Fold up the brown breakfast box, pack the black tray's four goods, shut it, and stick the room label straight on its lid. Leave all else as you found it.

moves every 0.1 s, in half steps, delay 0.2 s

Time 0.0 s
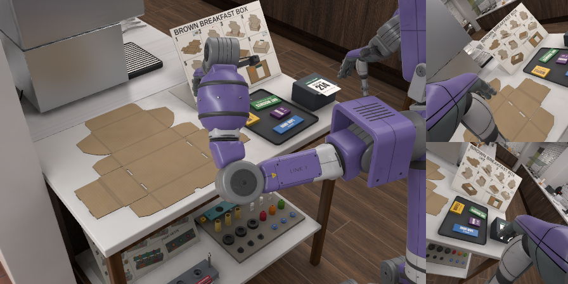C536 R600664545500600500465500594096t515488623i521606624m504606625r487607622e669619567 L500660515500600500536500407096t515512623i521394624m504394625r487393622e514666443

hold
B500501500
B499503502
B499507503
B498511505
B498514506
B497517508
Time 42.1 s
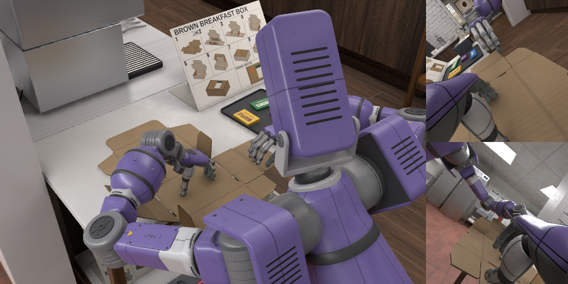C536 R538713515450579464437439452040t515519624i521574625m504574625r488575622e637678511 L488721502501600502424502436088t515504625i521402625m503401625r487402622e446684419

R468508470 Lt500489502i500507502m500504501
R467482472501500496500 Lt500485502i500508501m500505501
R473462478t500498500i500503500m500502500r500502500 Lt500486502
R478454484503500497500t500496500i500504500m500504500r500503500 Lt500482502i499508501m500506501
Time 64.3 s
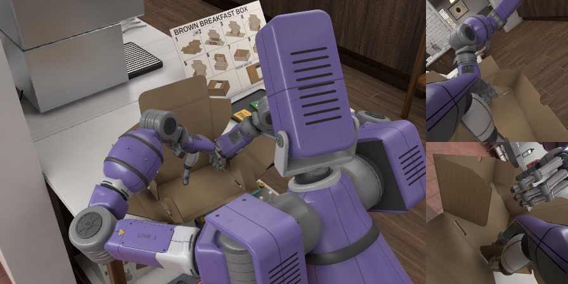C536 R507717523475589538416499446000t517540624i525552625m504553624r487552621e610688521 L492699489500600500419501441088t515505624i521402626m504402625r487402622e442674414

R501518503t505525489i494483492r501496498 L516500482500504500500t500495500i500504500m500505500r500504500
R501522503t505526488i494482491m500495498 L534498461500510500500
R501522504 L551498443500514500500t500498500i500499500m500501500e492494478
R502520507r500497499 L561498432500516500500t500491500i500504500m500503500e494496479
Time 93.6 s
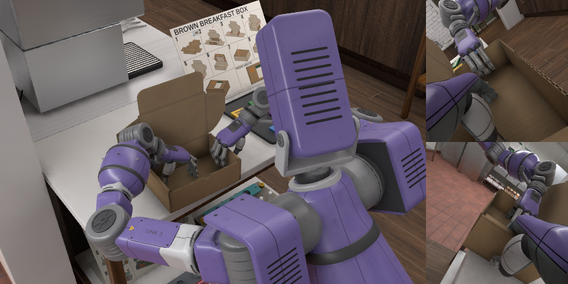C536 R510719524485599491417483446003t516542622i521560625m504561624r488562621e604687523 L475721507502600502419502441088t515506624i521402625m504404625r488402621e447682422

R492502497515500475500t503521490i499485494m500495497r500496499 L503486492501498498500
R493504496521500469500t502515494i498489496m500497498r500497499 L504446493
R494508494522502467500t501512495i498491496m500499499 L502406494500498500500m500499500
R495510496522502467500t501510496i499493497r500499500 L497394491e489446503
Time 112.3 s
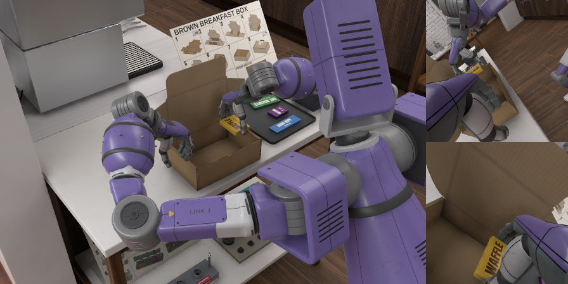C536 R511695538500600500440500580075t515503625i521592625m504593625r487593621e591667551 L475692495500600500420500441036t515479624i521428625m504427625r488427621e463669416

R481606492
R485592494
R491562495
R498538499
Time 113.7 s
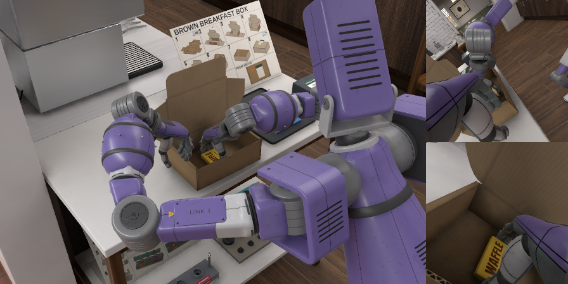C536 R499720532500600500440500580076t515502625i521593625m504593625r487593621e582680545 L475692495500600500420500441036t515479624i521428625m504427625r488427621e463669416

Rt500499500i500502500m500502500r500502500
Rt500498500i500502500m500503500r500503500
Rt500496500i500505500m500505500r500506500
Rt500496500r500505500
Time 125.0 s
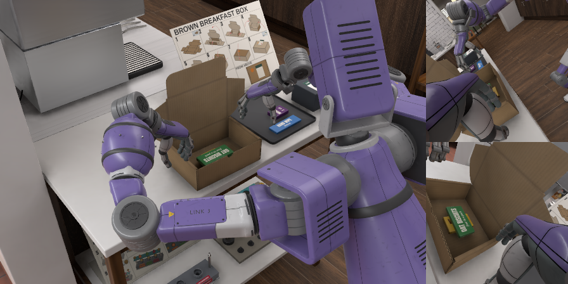C536 R535696552500600500406500533082t515498624i521595625m504595625r487596622e628671555 L475692495500600500420500440036t515479624i521428625m504427625r488427621e463669416

R553508562500444500500e529498492
R539508580500444500500
R528508594500444500500
R525512597500442500500
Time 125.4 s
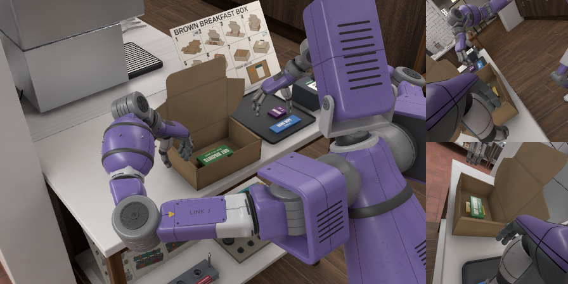C536 R547698563500600500400500491082t515498624i521595625m504595625r487596622e640671553 L475692495500600500420500440036t515479624i521428625m504427625r488427621e463669416

R524510593502446499500
R521508583502452499500
R518508574502456499500
R512524552502468499500
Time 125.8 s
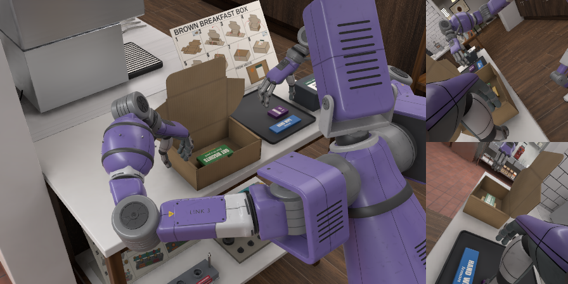C536 R553700583499600499412499453082t515498624i521595625m504595625r487596622e629671555 L475692495500600500420500440036t515479624i521428625m504427625r488427621e463669416

R507544525503484497500
R503536509503494497500
R501516502
hold
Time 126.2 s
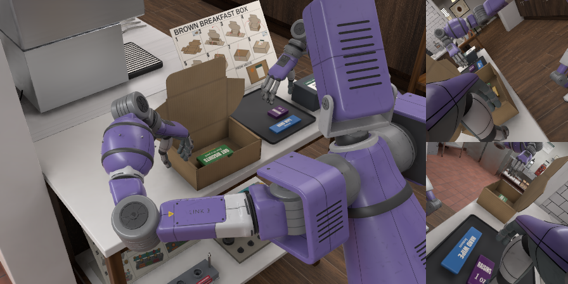C536 R556705594499600499425499434082t515498624i521595625m504595625r487596622e614669556 L475692495500600500420500441036t515479624i521428625m504427625r488427621e463669416

hold
hold
hold
hold
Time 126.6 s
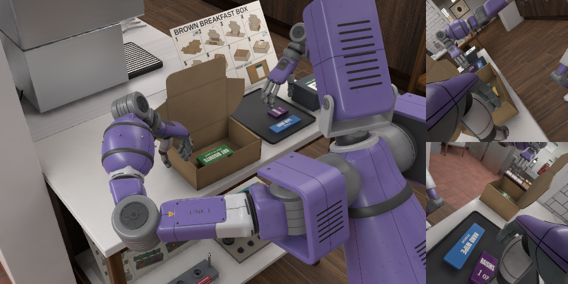C536 R556707595500600500425500433082t515498624i521595625m504595625r487596622e614669556 L475692495500600500420500441036t515479624i521428625m504427625r488427621e463669416

hold
R499498502
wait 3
R501526498
R501550498
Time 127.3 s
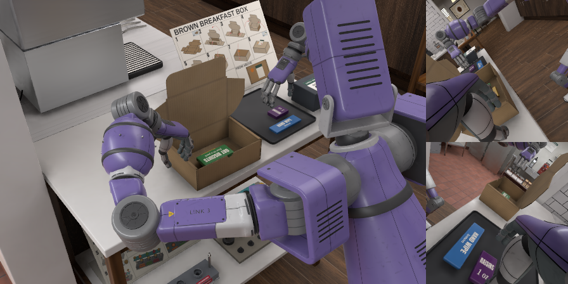C536 R556707595500600500425500434082t515498624i521595625m504595625r487596622e613669556 L475692495500600500420500441036t515479624i521428625m504427625r488427621e463669416

R500560500
R499556502
R500538500
R500520500
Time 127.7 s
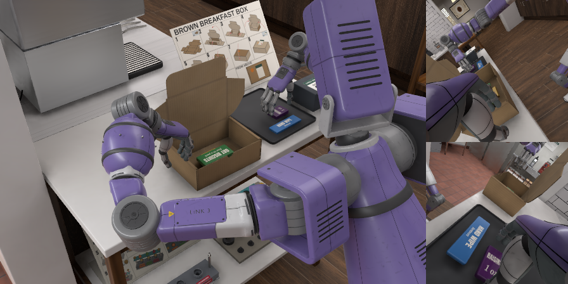C536 R556716595500600500425500433082t515498624i521595625m504595625r487596622e614673555 L475692495500600500420500441036t515479624i521428625m504427625r488427621e463669416

R500508500
hold
hold
Rt500502500i500497500m500497500r500498500
Rt500508500i500491500m500491500r500493500
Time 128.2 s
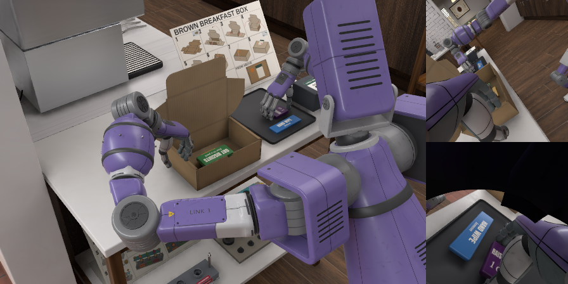C536 R556720595500600500425500433082t515498624i521595625m504595625r487596622e614676555 L475692495500600500420500441036t515479624i521428625m504427625r488427621e463669416

Rt500512500i500488500m500488500r500489500
Rt500511500i500488500m500488501r500489500
Rt500510500i500495500m500495500r500496500
Rt500499500i499500500r500495500
Rt500505500i500497500r500495500
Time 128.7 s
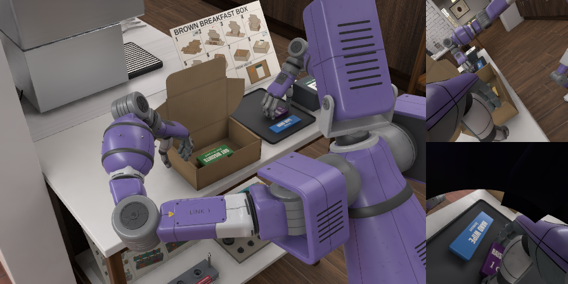C536 R556720595500600500425500433062t515507624i521584625m504584625r487585622e614676555 L475692495500600500420500441036t515479624i521428625m504427625r488427621e463669416

Rt500512500i500492500m500497500
R500498500t500519499i500489500m500495500r501498499
R500482500i500490499
R501460502t500519498i500490499m500495499e503476505
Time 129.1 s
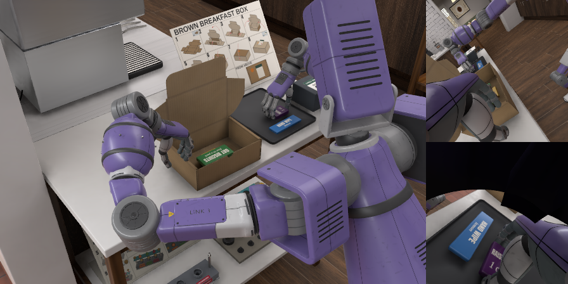C536 R556720595500600500425500433060t516508625i521583625m504583625r487582622e613676555 L475692495500600500420500441036t515479624i521428625m504427625r488427621e463669416

R500438500t500518498r500498500e503466505
R500432500e499466504
R500452500
hold
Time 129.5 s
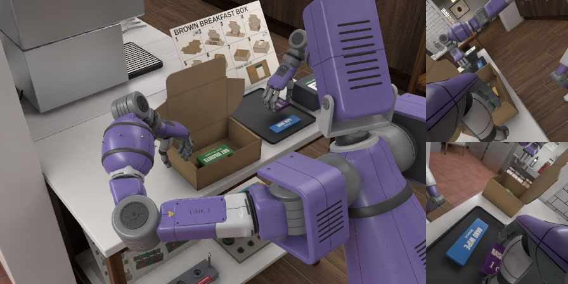C536 R556711595500600500425500434059t515508625i521582625m504582625r487582622e614672556 L475692495500600500420500441036t515479624i521428625m504427625r488427621e463669416

hold
hold
hold
R489490474500518500500
R479480446500536500500
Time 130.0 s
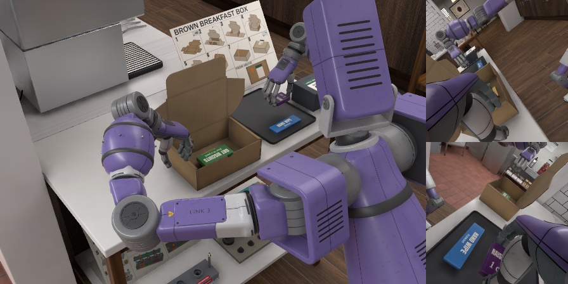C536 R556707595500600500425500434059t515508624i521582625m504582625r487582622e614669556 L475692495500600500420500441036t515479624i521428625m504427625r488427621e463669416

R477470424500546500500
R471466414499552502500
R467464407499558502500e572494488
R467466402498560501500
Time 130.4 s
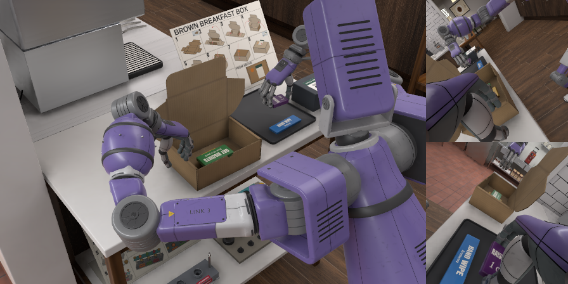C536 R553703585501600501413501451059t515508624i521582625m504582625r487582622e626672555 L475692495500600500420500441036t515479624i521428625m504427625r488427621e463669416

R461472413498558501500
R450482429498558501500
R442488443499558502500
R437490446499558502500
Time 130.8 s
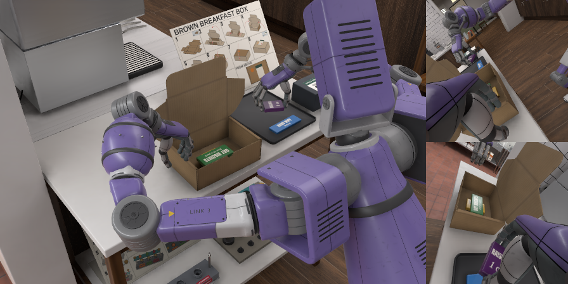C536 R545696566501600501400501491059t515508624i521582625m504582625r487582622e637670553 L475692495500600500420500441036t515479624i521428625m504427625r488427621e463668416

R438492448499556502500
R434492447499558502500
R425496444500556500500e392486505
R416502439500552500500e376486496
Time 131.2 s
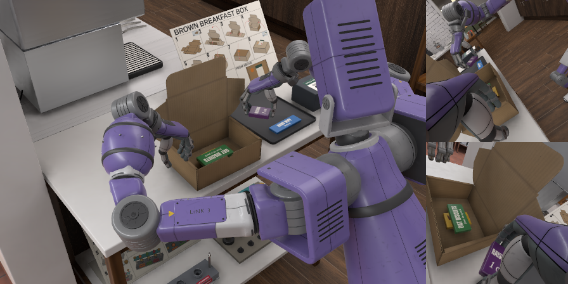C536 R533694555500600500405500532059t515508624i521582625m504582625r487582622e627669555 L475692495500600500420500441036t515479624i521428625m504427625r488427621e463668416

R409504435500550500500e365486483
R409506435500548500500e362490467
R420526441500538500500e384500463
R436550456502526501500
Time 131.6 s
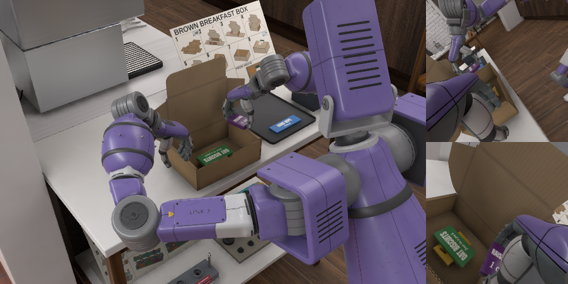C536 R516694542500600500425500566059t515508624i521582625m504582625r487582622e602666555 L475692495500600500420500441036t515479624i521428625m504427625r488427621e463669416

R454568472501514502500
R469574485499506502500
R485562494
R495540496
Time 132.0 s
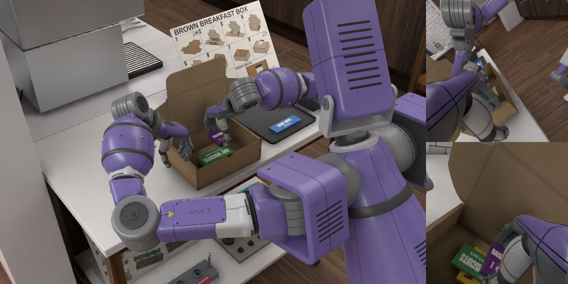C536 R501703532500600500440500580059t515508624i521582625m504582625r487582622e582669547 L475692495500600500420500441036t515479624i521428625m504427625r488427621e463669416

R500520500
R502512501
hold
R500502500
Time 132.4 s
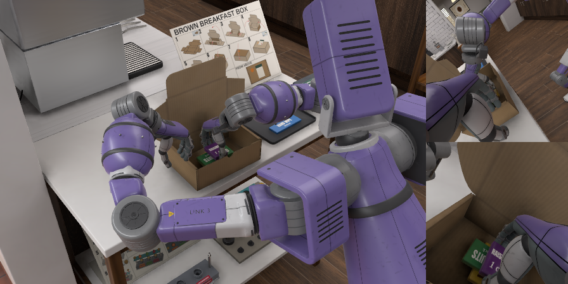C536 R499713531500600500441500581059t515508624i521582625m504582625r487582622e581674546 L475692495500600500420500441036t515479624i521428625m504427625r488427621e463669416

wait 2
Rt500515499i500491499r500498500
Rt500506500i500496500m500498500r500499500
Rt500499500i500501500m500501500r500501500
Rt500499500
Rt500499500i500502500m500502500r500502500
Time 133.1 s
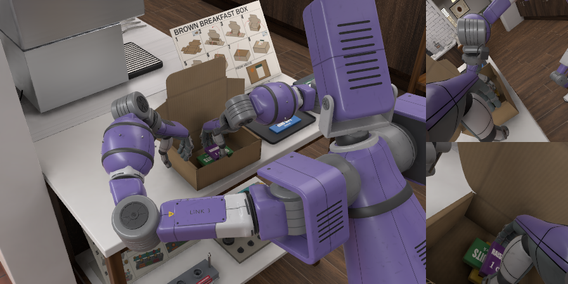C536 R499714531500600500441500580060t515508624i521582625m504582625r487582622e582675546 L475692495500600500420500441036t515479624i521428625m504427625r488427621e463669416

Rt500498500i500502500m500503500r500503500
Rt500496500i500505500m500505500r500506500
Rt500496500i500507500m500506500r500507500
Rm500505500
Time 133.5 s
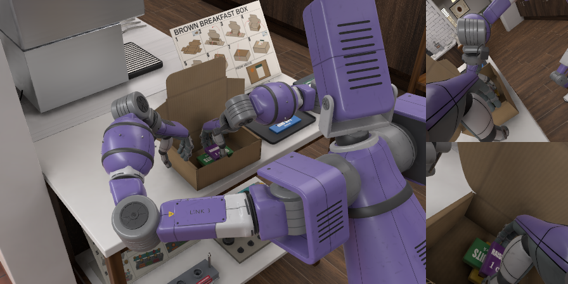C536 R499713531500600500441500580064t515506624i521585625m504585625r487585622e582675546 L475692495500600500420500441036t515479624i521428625m504427625r488427621e463669416

Rt500499500
hold
R500490500
R500474500
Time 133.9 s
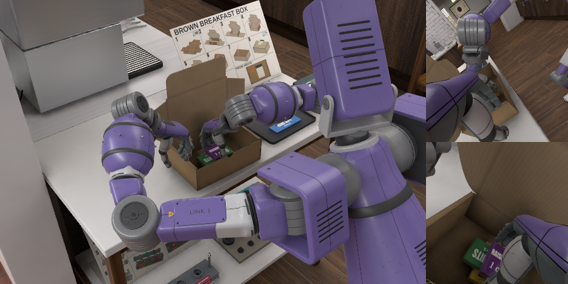C536 R499713531500600500441500580075t515502624i521591626m504591625r487591622e582675546 L475692495500600500420500441036t515479624i521428625m504427625r488427621e463669416

R506448502e497468503
R514424502t500502500i500499500m500498500r500499500e502456507
R539430518t500507500i500493500m500493500r500493500e530462519
R568454537501498498500t500512500i500488500m500488500r500489500e564478532
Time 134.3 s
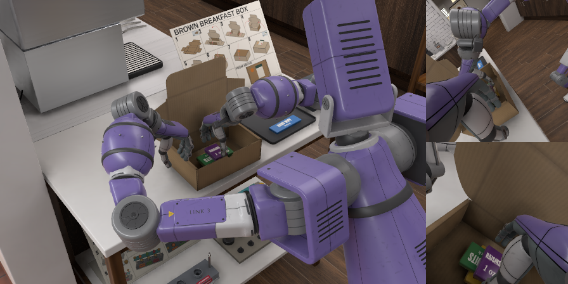C536 R500706532500600500441500581075t515502624i521591626m504591625r487591622e581672546 L475692495500600500420500441036t515479624i521428625m504427625r488427621e463669416

R590476554t500502500i500499500m500499500r500495500e593492538
R599486561500498500500t500507500i500497500m500498500r500495500e609500535
R598492565t500502500i500496500m500497500e615502526
R595496568500498500500t500504500i500496500e616502516
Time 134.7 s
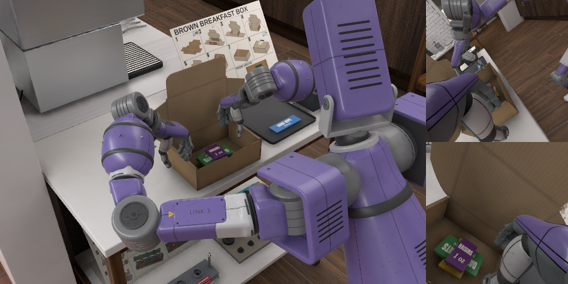C536 R515697540500600500440500580060t515509625i521585626m504584625r487583622e593666552 L475692495500600500420500441036t515479624i521428625m504427625r488427621e463669416

R589504572499496498500m500499500e617504508
R587506578t500509499i500496499m500498499e611504500
R585510580501496498500t500501500i500499500m500499500e609504491
R586508584500496500500e610502483
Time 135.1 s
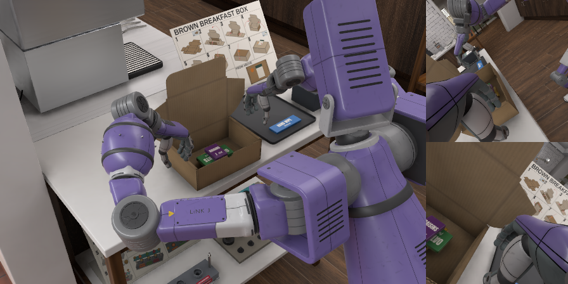C536 R535696555500600500438500579052t515514625i521580626m504581625r487580622e618667556 L475692495500600500420500440036t515479624i521428625m504427625r488427621e463668416

R582512581e599498477
R580520576500498500500
R559534555
R531550528
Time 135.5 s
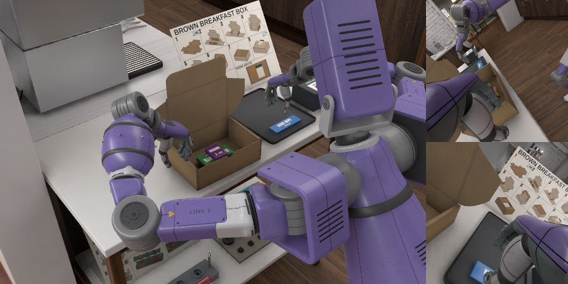C536 R553699572500600500436500577050t515515625i521580626m504580625r487580622e640667553 L475692495500600500420500441036t515479624i521428625m504427625r488427621e463669416

R508542507
R502518501
hold
hold
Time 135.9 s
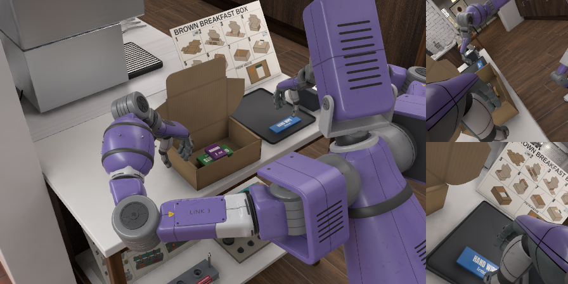C536 R559707577500600500436500577050t515515625i521580626m504579625r487580622e649670549 L475692495500600500420500440036t515479624i521428625m504427625r488427621e463669416

R498524499
R498548499
R500560500
R500556500
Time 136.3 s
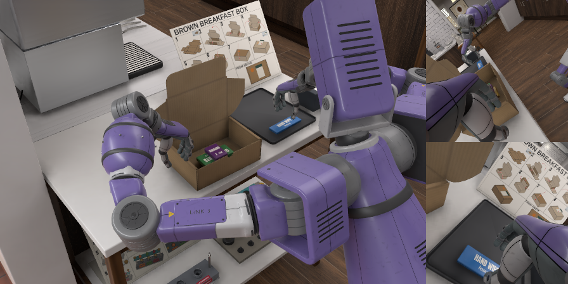C536 R559710577500600500436500577050t515514625i521580626m504579625r487580622e649670549 L475692495500600500420500441036t515479624i521428625m504427625r488427621e463669416

R500538500
R500520500
R500508500
hold
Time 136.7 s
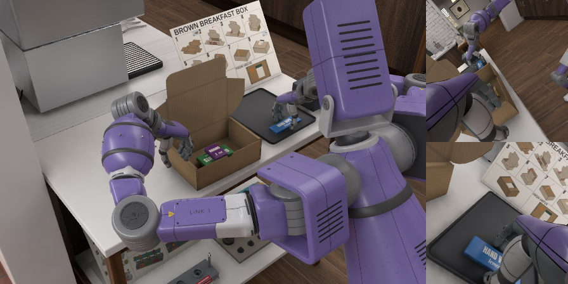C536 R559720577500600500436500577050t515514625i521580626m504579625r487580622e650674548 L475692495500600500420500441036t515479624i521428625m504427625r488427621e463669416

hold
Rt500502500i500497500m500497500r500497500
Rt500508500i500491500m500492500r500491500
Rt500505500i500494500m500495500r500494500
Rt500508499i500496499m500499500r500495500
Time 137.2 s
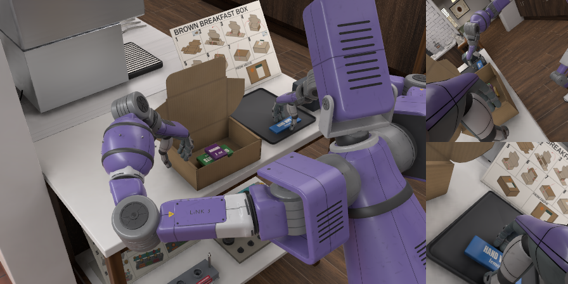C536 R559720577500600500436500577048t515515625i521578626m504578625r487578622e650674548 L475692495500600500420500441036t515479624i521428625m504427625r488427621e463669416

Rt501515497i500493498m500497499r500496500
Rt501519496i499491498m500495499r500496500
R500500500t501516497r501496499
R500482500t501516497i500490499r501496499
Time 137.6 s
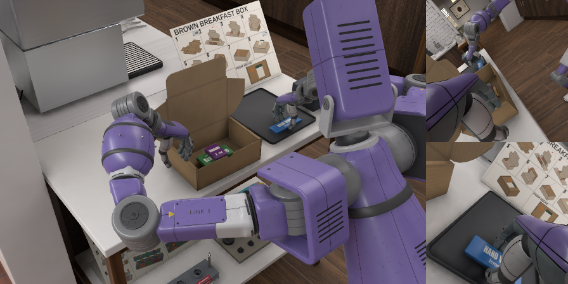C536 R559720577500600500436500577036t515522624i521572625m504573625r487572622e650674548 L475692495500600500420500441036t515479624i521428625m504427625r488427621e463669416

R500460500m500496499
R500438500i500490498e496474505
R500430500
R500450500
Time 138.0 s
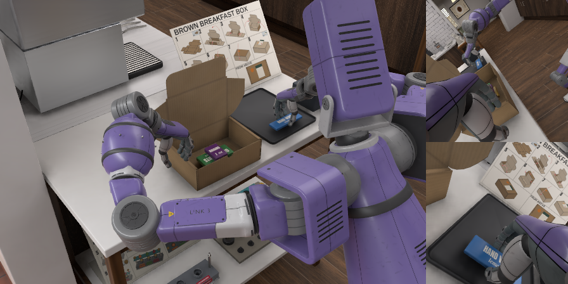C536 R559715577500600500436500577035t516522624i521572626m504572625r488571622e650673549 L475692495500600500420500441036t515479624i521428625m504427625r488427621e463669416

hold
hold
hold
R488468490t499516496r500497499
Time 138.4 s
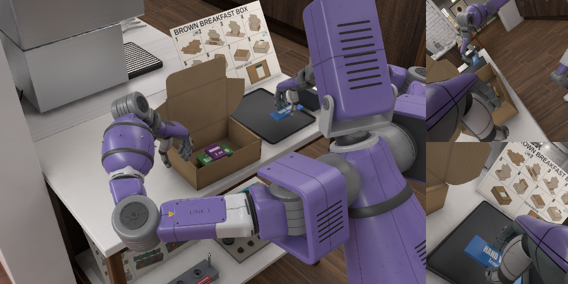C536 R559707577500600500436500577035t516522624i521572625m504572625r488571622e649670549 L475692495500600500420500441036t515479624i521428625m504427625r488427621e463669416

R471440477
R446446457500502500500
R427474438
R417484429500502500500e410494523
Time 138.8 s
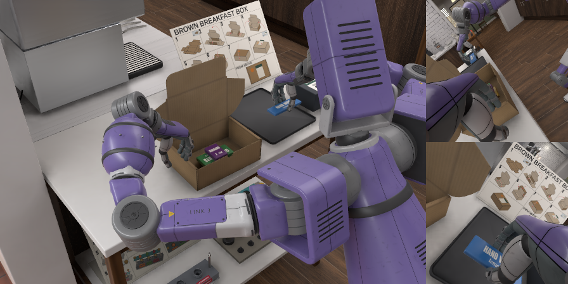C536 R555699574500600500436500577035t515522624i521572625m504572625r487571622e646668551 L475692495500600500420500441036t515479624i521428625m504427625r488427621e463669416

R417486427500504500500e399490518
R416486425500504500500e394490512
R417488429e393492503
R412492430500502500500e389492496
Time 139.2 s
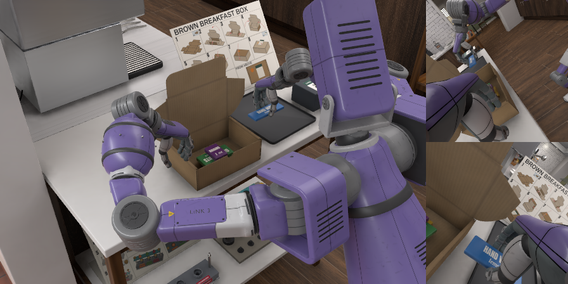C536 R538695559500600500438500579035t515522624i521572625m504572625r487571622e627667556 L475692495500600500420500441036t515479624i521428625m504427625r488427621e463669416

R412498432e389494488
R411504434500502500500e395496481
R411506436
R417518442500502500500
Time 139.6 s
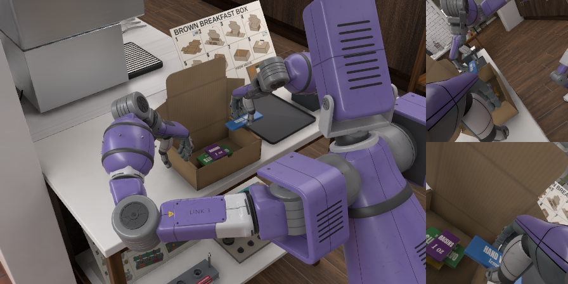C536 R519694544500600500439500579035t515522624i521572625m504572625r487571622e604665555 L475692495500600500420500441036t515479624i521428625m504427625r488427621e463669416

R428532449
R448552466
R466562481
R483552493e493520494
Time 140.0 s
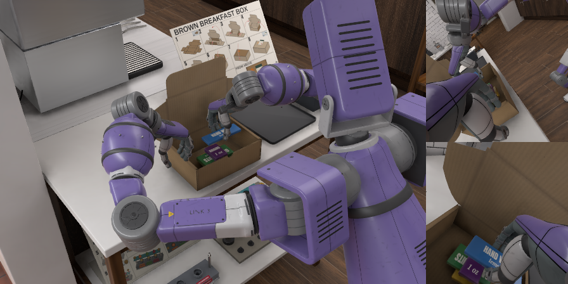C536 R502699533501600500440501580035t515522624i521572625m504572625r487571622e584666549 L475692495500600500420500441036t515479624i521428625m504427625r488427621e463669416

R494534498e501512498
R500518500
R502512501
hold
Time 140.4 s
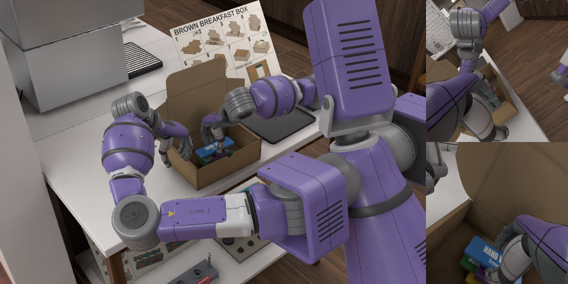C536 R499709531500600500440500580035t515522624i521572625m504572625r487571622e581671546 L475692495500600500420500441036t515479624i521428625m504427625r488427621e463669416

R499502502
hold
R500500500
Rt499512498i500493499m500497499r500498500
Rt500504500i500498500m500499500r500499500
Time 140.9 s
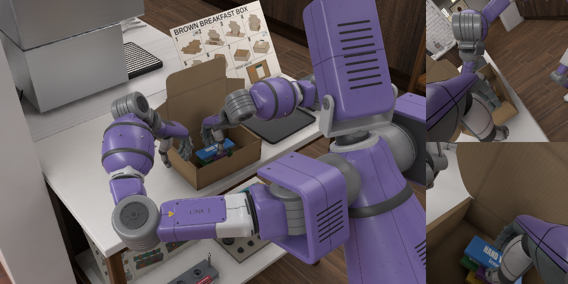C536 R499710532500600500440500580035t515522624i521572625m504572625r487571622e581672546 L475692495500600500420500441036t515479624i521428625m504427625r488427621e463669416

Rt500499500i500501500m500501500r500501500
Rt500499500i500501500m500502500r500501500
Rt500499500i500502500m500502500r500502500
Rt500498500i500502500m500503500r500503500
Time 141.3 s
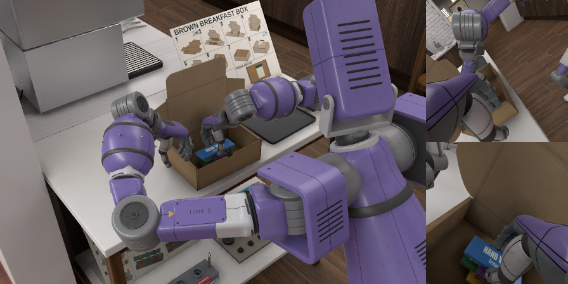C536 R499710531500600500440500580038t515520625i521573625m504573625r487572622e581672546 L475692495500600500420500441036t515479624i521428625m504427625r488427621e463669416

Rt500495500i500505500m500505500r500507500
Ri500505500
Rm500503500
hold
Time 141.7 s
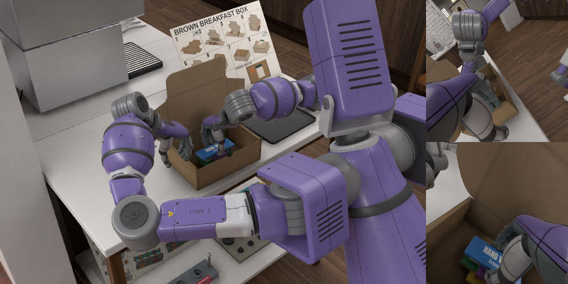C536 R499710531500600500440500580046t515516625i521577625m504577625r487577622e581672546 L475692495500600500420500441036t515479624i521428625m504427625r488427621e463669416

R500498500
R500488500
R501470498
R504446495503502503500
R509428490507500504500t500504500i500497500m500497500r500497500
